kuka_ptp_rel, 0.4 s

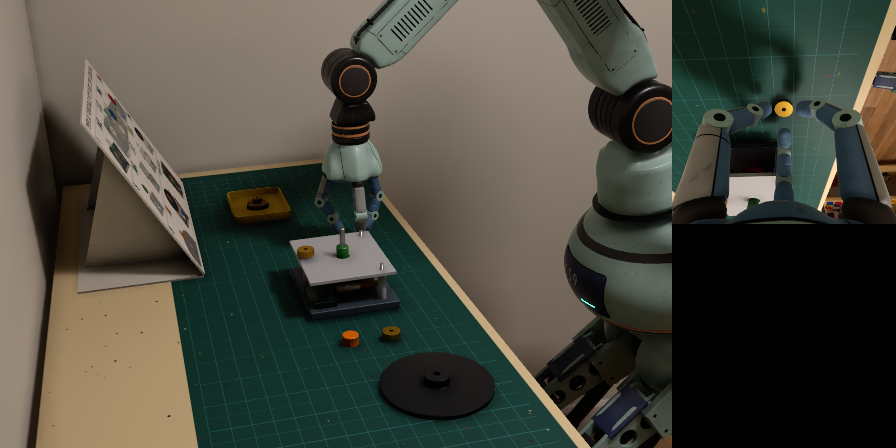R joints 0 18 104 0 48 -148, 453 3 36, -1 0 -100, -85 52 1, 34, tips 0 -25 147, 22 12 147, -22 13 147. Torso joints 187. Base. Camera 779 1306 621, -20 -90 -40, -97 23 -3

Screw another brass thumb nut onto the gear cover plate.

PTP_REL {A1 0.04, A2 1.66, A3 0.95, A4 0.01, A5 -2.62, A6 -0.04}
GRIP(24.0)
SET_thumb({thumb_x 0.0, thumb_y 4.2, thumb_z -0.3})
SET_index({index_x -4.1, index_y -1.9, index_z 0.0})
SET_middle({middle_x 4.1, middle_y -3.0, middle_z 0.1})
